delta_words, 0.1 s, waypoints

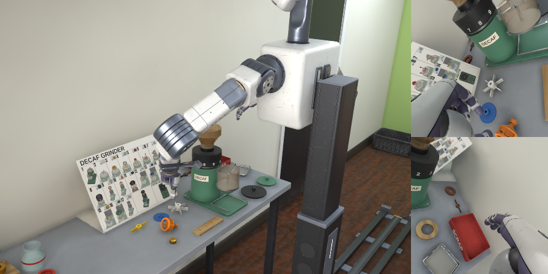R 254 671 2017, 0 100 0, -100 0 8, 96, tips 15 -28 113, 21 122 114, 4 123 115, -12 123 112, -29 119 91. L -101 795 1469, -6 100 0, -3 0 -100, 14, tips 16 -26 124, 16 -67 125, 6 -43 74, -10 -40 65, -21 -39 59. Base. Camera 961, 1 36 93, 100 -3 0

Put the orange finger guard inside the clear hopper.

R left 1 up 1 tipaway 0t499499499i500500500m500500500r500499501l500499501 L right 2 down 7 away 7 ccw 5 tipleft 3 open 3t500502501i500498501m500500500r500500501l500500501 B500500500
